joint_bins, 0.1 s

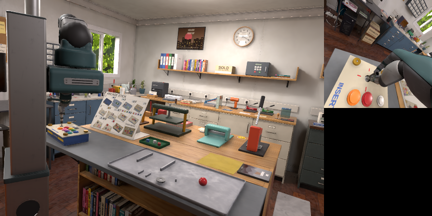R joints -82 67 95 -19 0, 123 584 106, 0 0 -100, 13 99 0, 2, tips 16 35 124, 16 58 125, 7 45 62. Torso joints 860. Base. Camera -138 -836 452, 58 80 -16, 82 -57 9

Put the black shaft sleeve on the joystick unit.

128 129 127 127 128 0 128 128 128 128 128 128 128 128 128 128 128 128 128
